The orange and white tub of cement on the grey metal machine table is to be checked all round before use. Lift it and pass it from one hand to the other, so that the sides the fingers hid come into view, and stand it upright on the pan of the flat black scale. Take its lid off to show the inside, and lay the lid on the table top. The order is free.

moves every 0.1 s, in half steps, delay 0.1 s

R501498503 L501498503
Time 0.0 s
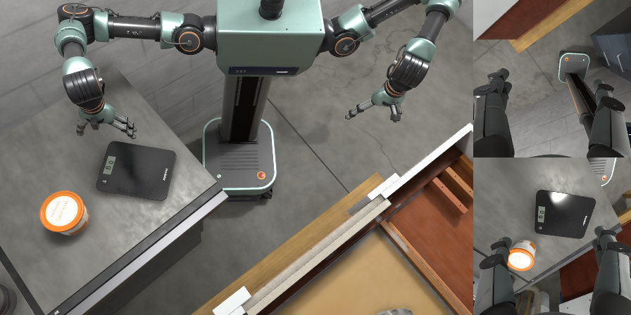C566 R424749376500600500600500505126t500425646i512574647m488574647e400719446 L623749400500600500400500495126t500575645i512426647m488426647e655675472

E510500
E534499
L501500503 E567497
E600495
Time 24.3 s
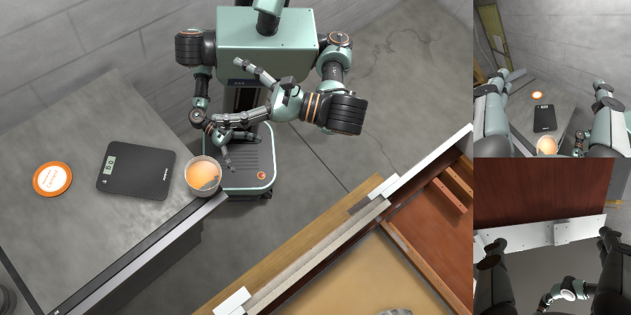C566 R531826396580500440560500580126t500419642i512579644m488580644e487807509 L508665360404514526526500596126t500575645i512426647m488426647e579722387

R501542502e499544498 L502540506e500542500
R501540502e499542498 L501540504e500542500
R501536502e500540500 L501536502e501536502
R501540502e500542500 L501540502e500540500
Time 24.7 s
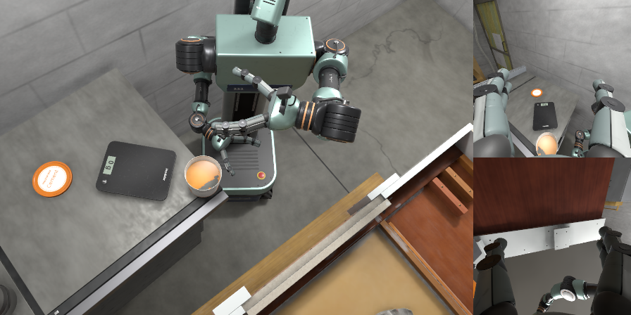C566 R531835396580500440560500580126t500419642i512579644m488580644e487817509 L508674360404514526526500596126t500575645i512426647m488426647e579731387

R501538502e500542500 L501538504e501538502
R501540502e500544500 L501540504e500542500
R501540502e500544500 L501540504e501540502
R501542502e499544498 L501542502e500542500
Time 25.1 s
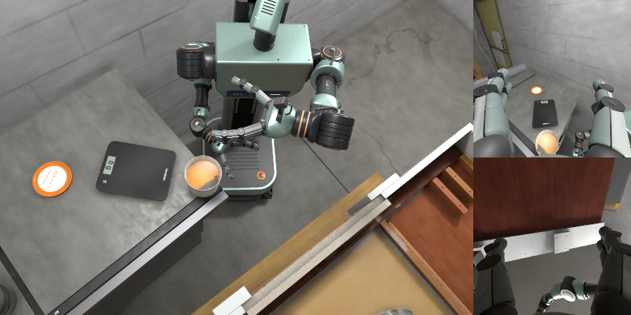C566 R531844397580500440560500580126t500419642i512579644m488580644e487826509 L508683360404514526526500596126t500575645i512426647m488426647e579740387

R501540502e499542498 L501540504e500540500
R501538502e500542500 L501538504e500538500
R501542502e499544498 L501542504e500544500
R501542502e499542498 L501540502e500542500
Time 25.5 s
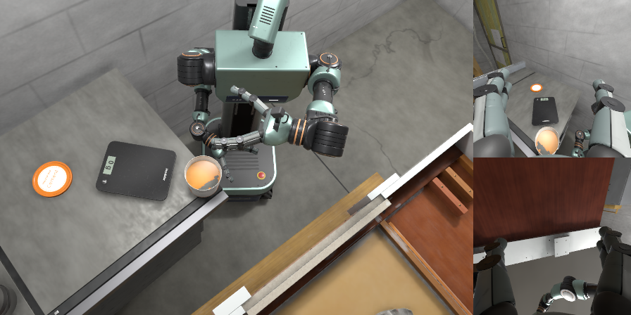C566 R531854397580500440560500580126t500419642i512579644m488580644e487835509 L508692360404514526526500596126t500575645i512426647m488426647e579749387

R501540502e499542498 L501538502e500540500
R501538502e500542500 L501538504e501538502
R501542502e500544500 L501542504e500542500
R501540502e500544500 L501540504e500542500
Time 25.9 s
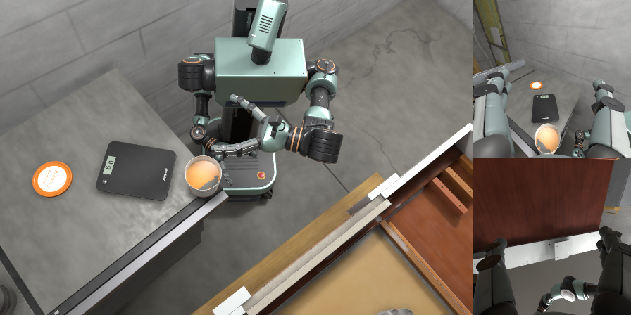C566 R531863397580500440560500580126t500419642i512579644m488580644e487844509 L508701360405514526526500596126t500575645i512426647m488426647e579758387

R501540502e497542499 L501540502e500542500
R501540502e497542499 L501540502e500540500
R501538502e500542500 L501538504e500540500
R501540502e500542500 L501540504e500540500
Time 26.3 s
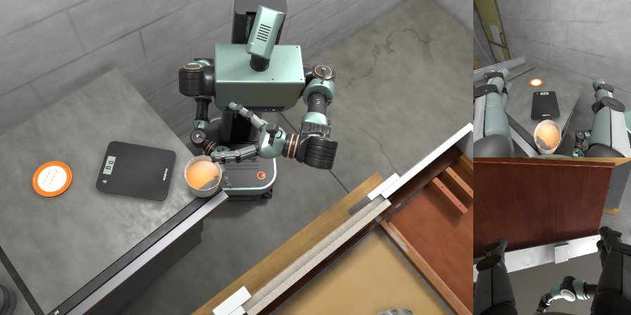C566 R531872397580500440560500580126t500419642i512579644m488580644e487853509 L508710360404514526526500596126t500575645i512426647m488426647e579767387

R501542502e499542498 L501540504e500542500
R501540502e499544498 L501540502e500540500
R500540500e499544498 L501542502e500542500
R501540502e499542498 L501540504e500542500
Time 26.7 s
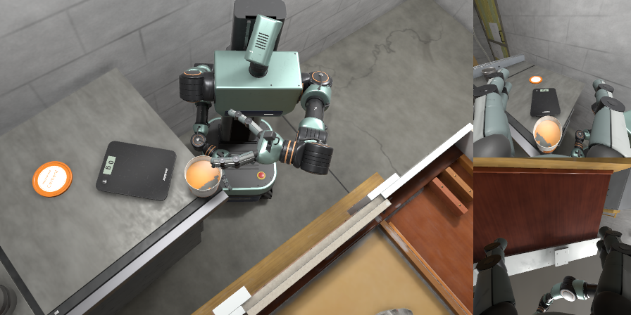C566 R531881397580500440560500580126t500419642i512579644m488580644e487862509 L508719360404514526526500596126t500575645i512426647m488426647e579776387

R501540502e500542500 L501540504e500540500
R501540502e500542500 L501538504e501540502
R501538502e499542498 L501538502e500538500
R501542502e497542499 L501540502e500542500
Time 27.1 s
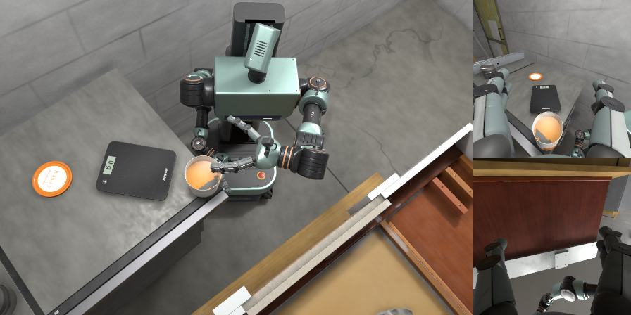C566 R532890397580500440560500580126t500419642i512579644m488580644e487871509 L508728360404514526526500596126t500575645i512426647m488426647e579785387

R500540500e499542498 L501538502e500540500
R500538500e499542498 L501538504e500540500
R501538502e500542500 L501538504e500540500
R501536502e500540500 L501536502e501536502
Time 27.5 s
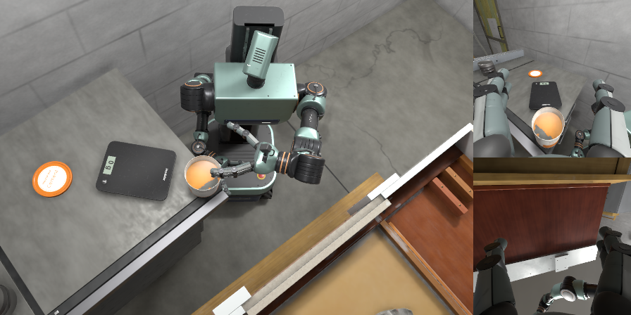C566 R531898397580500440560500580126t500419642i512579644m488580644e487880509 L508737360404514526526500596126t500575645i512426647m488426647e579794387

R501530502e503538501 L501530502e501530504
R501524502e503536501 L501524504e502522506
R501518502e503528501 L501518504e501518504
R501510502e500516500 L501512502e501512502
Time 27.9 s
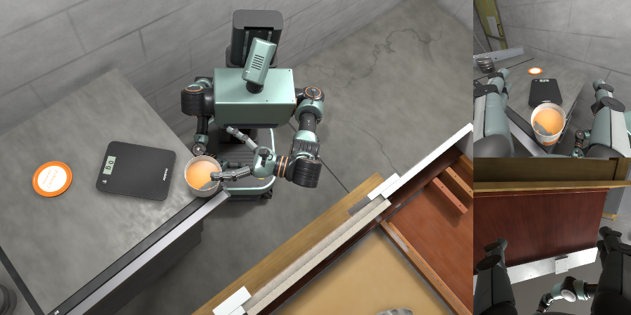C566 R531904397580500440560500580126t500419642i512579644m488580644e488887510 L508743360404514526526500596126t500575645i512426647m488426647e579799388

R500506500
hold
hold
R501500502
hold
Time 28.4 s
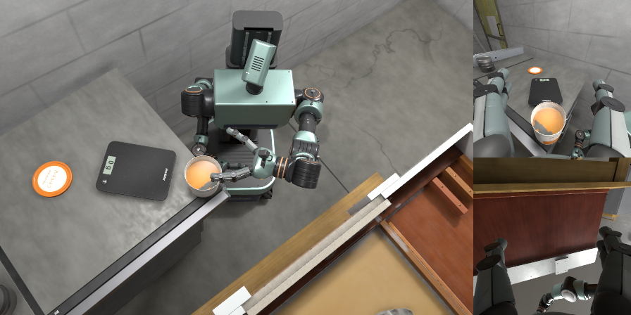C566 R531905397580500440560500580126t500419642i512579644m488580644e487888509 L508743360404514526526500596126t500575645i512426647m488426647e579800388

hold
R501502502 L499504504
R501510502e499512498 L499512504e499514498
R500522500e499524498 L501520502e501522502
R500532500e499536498 L501530502e501530502
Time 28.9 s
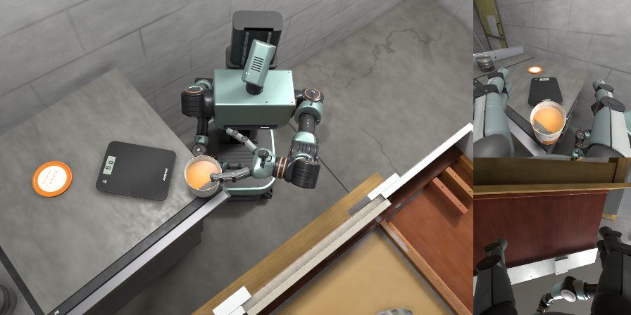C566 R531908397580500440560500580126t500419642i512579644m488580644e487890509 L508746360405514526526500596126t500575645i512426647m488426647e579803388

R501538502e498540501 L501538502e500540500
R501546502e497544499 L501548502e499550496
R501550502e497544497 L501552502e498556494
R500546500e497544499 L501546502e499550496
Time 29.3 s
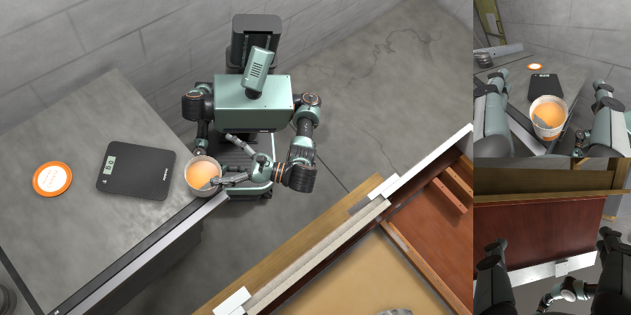C566 R532918397580500440560500580126t500419642i512579644m488580644e487899509 L508756360404514526526500596126t500575645i512426647m488426647e579813387

R500538500e499542498 L501538504e500540500
R501540502e500542500 L501538504e501540502
R501540502e500542500 L501538502e500540500
R501542502e500542500 L501540502e500542500
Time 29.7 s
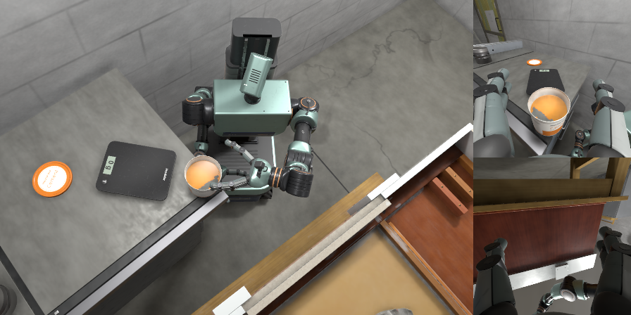C566 R531927397580500440560500580126t500419642i512579644m488580644e487908509 L508765360404514526526500596126t500575645i512426647m488426647e579822387

R501544502e497544499 L501544504e500546500
R501540502e500544500 L501542504e500542500
R500540500e500544500 L501540502e500540500
R500542500e499544498 L501540502e500542500
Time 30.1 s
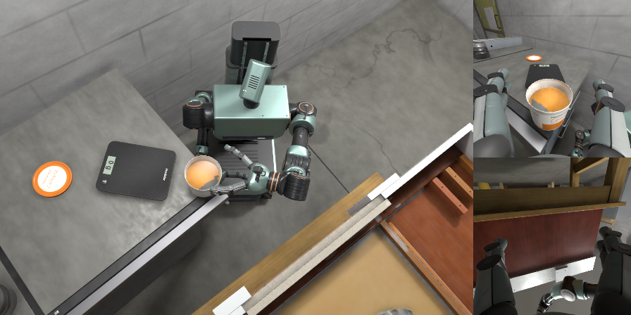C566 R532936397580500440560500580126t500419642i512579644m488580644e487917509 L508775360405514526526500596126t500575645i512426647m488426647e579832387

R500540500e499542498 L501540502e500540500
R501540502e500542500 L501540502e500542500
R501540502e500540500 L501540504e500542500
R501540502e500542500 L501540504e500542500
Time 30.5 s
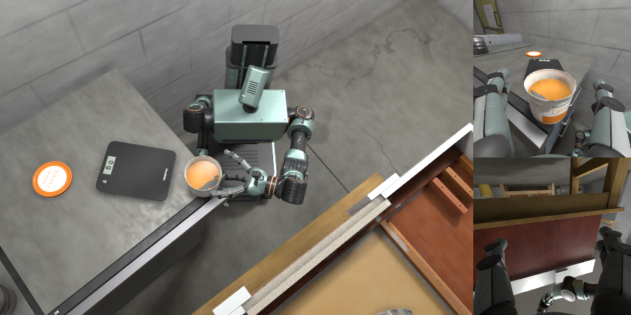C566 R532945397580500440560500580126t500419642i512579644m488580644e487926509 L508784360404514526526500596126t500575645i512426647m488426647e579841387

R500540500e500544500 L501540502e501540502
R500540500e500544500 L501540502e501540502
R501542502e497544499 L501540502e500542500
R501542502e498542501 L501540502e500542500
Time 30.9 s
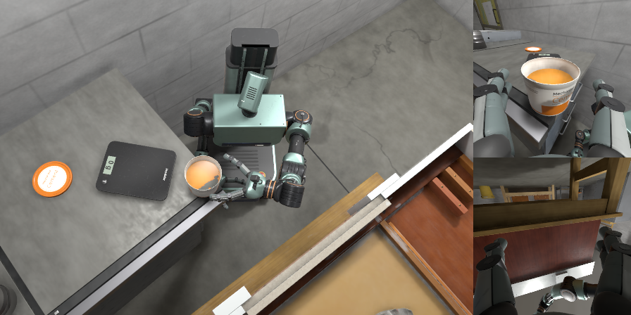C566 R531954397580500440560500580126t500419642i512579644m488580644e487935509 L508793360404514526526500596126t500575645i512426647m488426647e579850387

R501542502e500542500 L501542502e500542500
R500538500e500542500 L501538502e501538502
R500532500e503540501 L501532502e501530504
R500522500e503536501 L501522504e502520506
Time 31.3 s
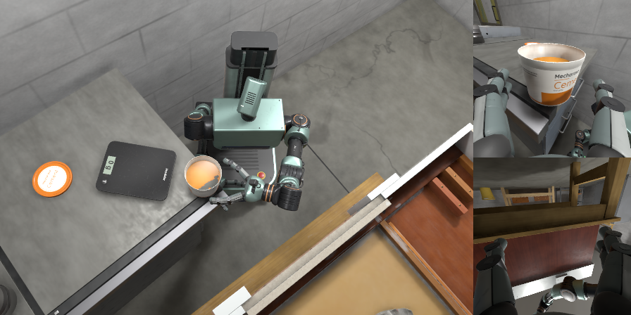C566 R531963397580500440560500580126t500419642i512579644m488580644e487944509 L508801360405514526526500596126t500575645i512426647m488426647e579858387

R501510502e503520501 L501510504e501510504
L501504502
hold
hold
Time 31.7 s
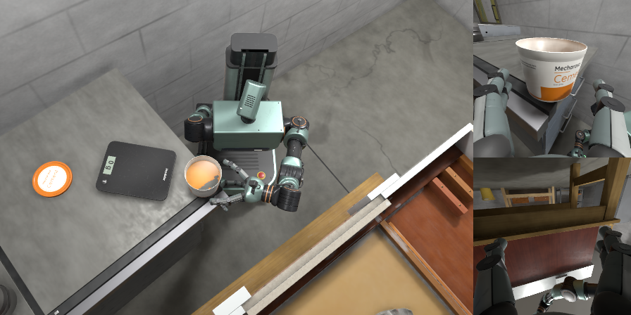C566 R532964397580500440560500580126t500419642i512579644m488580644e488947510 L508803360404514526526500596126t500575645i512426647m488426647e579859388

hold
R500500500
L497500503
L488504502500502500500
L476510504500504500500
L458514508498508501500
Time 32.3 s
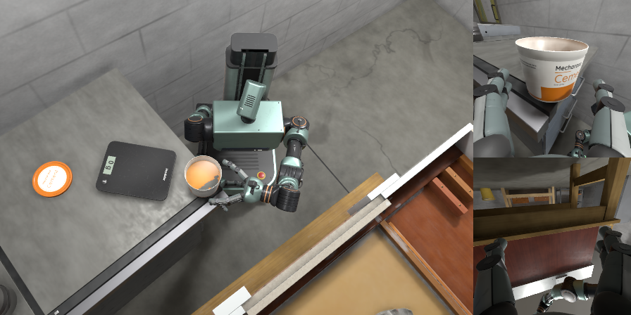C566 R532964397580500440560500580126t500419642i512579644m488580644e488947509 L506804360405514527527500596126t500575645i512426647m488426647e577859388

L446516510501510502500t500495500i500505500m500505500
L446512516501508502500
L457508517500504500500t500495500i500505500m500505500
L470506512499502498500t500496500i500504500m500504500
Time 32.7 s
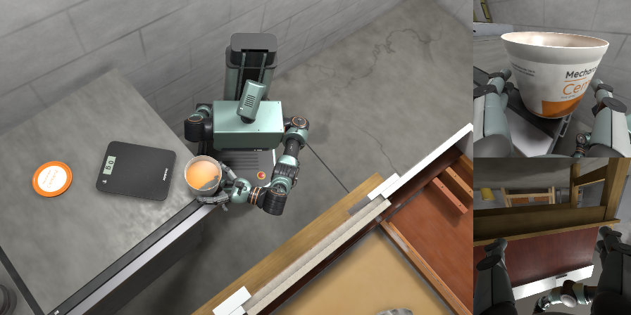C566 R531964397580500440560500580126t500419642i512579644m488580644e488947509 L496807362406513533533500594122t500570646i512431647m488431647e572859390

L486502507t500496500i500505500m500505500
L497500503i500504500m500504500
Lt500497500i500504500m500504500
Li500504500m500504500
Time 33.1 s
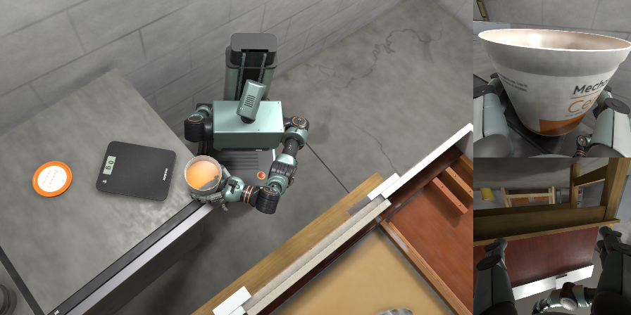C566 R531964397580500440560500580126t500419642i512579644m488580644e488947509 L492807364407514533534500594112t500566646i512436647m488436647e570859391

Lt500497500i500504500m500504500
Lt500497500i500499500m500504500
Lt500499500i500501500m500501500
Lt500488502i500511501m500509501
Lt500476502i500520502m500519502
Lt500470501i500524502m500524502
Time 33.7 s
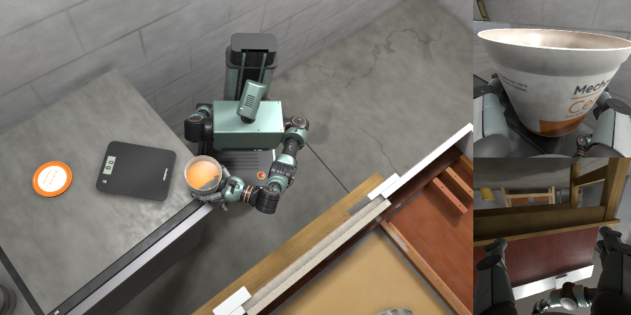C566 R531964397580500440560500580126t500419642i512579644m488580644e488947509 L492807364407514533534500594103t500561646i512440647m488441647e570859391

hold
Lt500470500i500525501m500524501
hold
Lm500524500
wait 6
L498498501
hold
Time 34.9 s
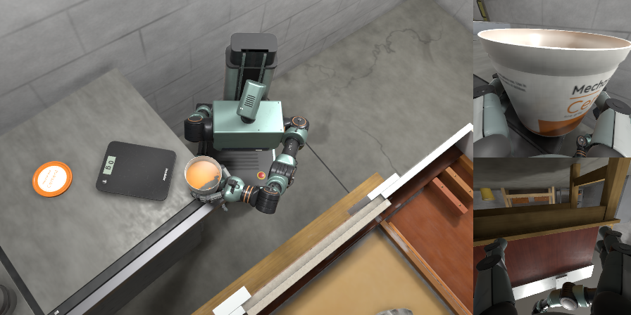C566 R531964397580500440560500580126t500419642i512579644m488580644e488947509 L492807363407514533534500594102t500560646i512440647m488441647e570859391

hold
L501498502
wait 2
R500496500 L501496502
R500492500e497492499 L501490502e501488502
R501484502e497484499 L501482502e500482500
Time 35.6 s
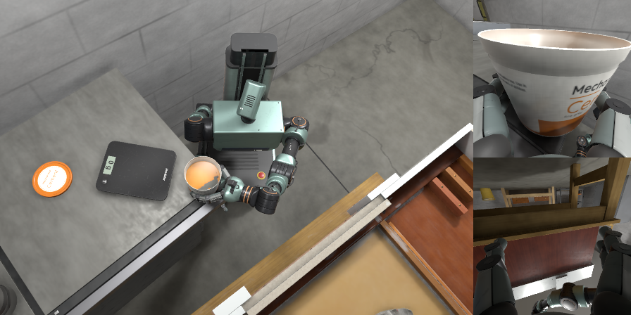C566 R531964397580500440560500580126t500419642i512579644m488580644e487946509 L492807363407514533534500594102t500560646i512440647m488441647e570858391

R501476502e500476500 L501472504e500476500
R501470502e500472500 L502466506e500468500
R500466500e499466498 L504458505e501458502
R501460502e499462498 L503452503e501452504
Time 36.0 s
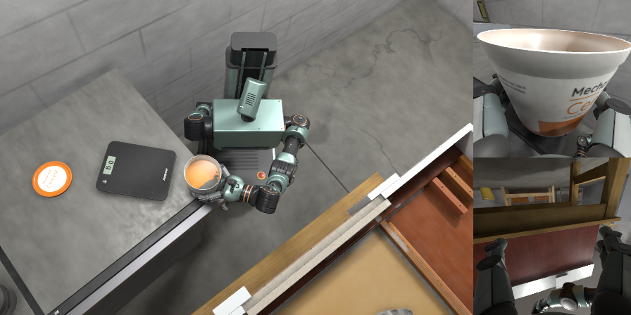C566 R531959397580500440560500580126t500419642i512579644m488580644e487940510 L492802363407514534534499594102t500560646i512440647m488441647e570851391

R501452502e502458499 L503448503e502444506
R501446502e504458501 L501446504e503438509
R500452500e502460499 L501450504e502446506
R500458500e499460498 L503454503e501452504
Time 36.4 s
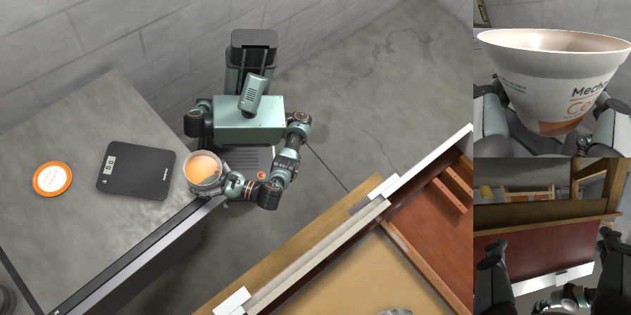C566 R531948397580500440560500580126t500419642i512579644m488580644e488931510 L492792363407514534534499594102t500560646i512440647m488441647e571840393

R501460502e499462498 L503458501e500458500
R501458502e500460500 L503456503e501456502
R501462502e499462498 L501460504e500460500
R502464499e499464498 L501462504e499464498
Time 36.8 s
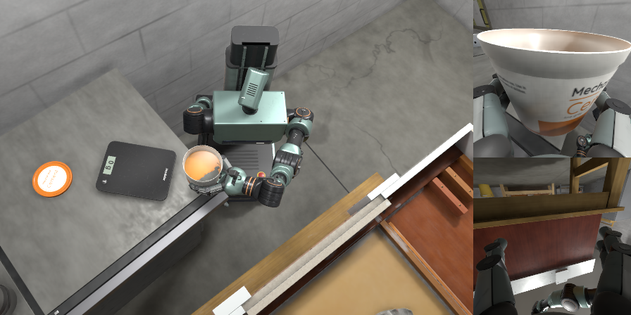C566 R531940397580500440560500580126t500419642i512579644m488580644e488923510 L492783363407514533534500594102t500560646i512440647m488441647e571831393

R502460499e499462498 L501458504e500458500
R501458502e499460498 L503456503e501456502
R501460502e498460501 L503456503e500458500
R501458502e499458498 L503454503e501454502
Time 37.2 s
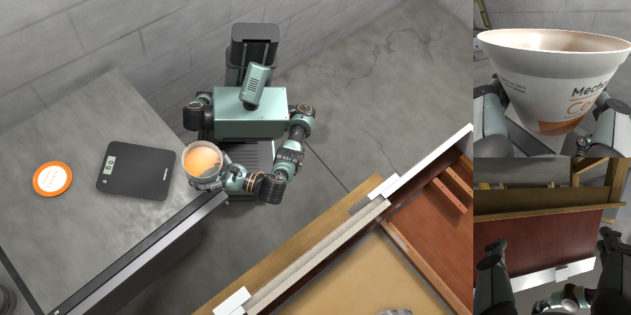C566 R531932397580500440560500580126t500419642i512579644m488580644e488915510 L492775363407514534534500594102t500560646i512440647m488441647e571823392

R501456502e499458498 L501454504e501454502
R501458502e499460498 L502456506e500458500
R501460502e499462498 L501458504e500460500
R500458500e499462498 L503458503e501456502
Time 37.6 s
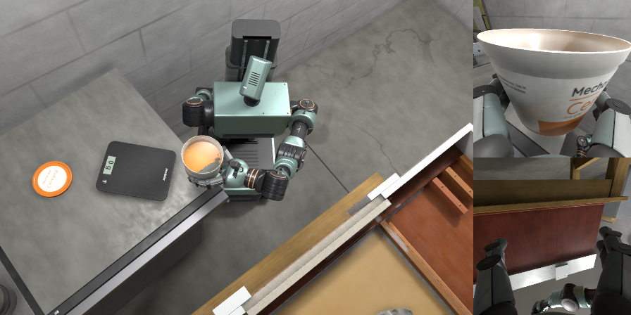C566 R531923397580500440560500580126t500419642i512579644m488580644e488906510 L492766363407514533534499594102t500560646i512440647m488441647e571814392

R501460502e499464498 L503458503e501456504
R501462502e499462498 L501458504e500460500
R501458502e499460498 L502456506e501456502
R501460502e499462498 L501458504e500460500
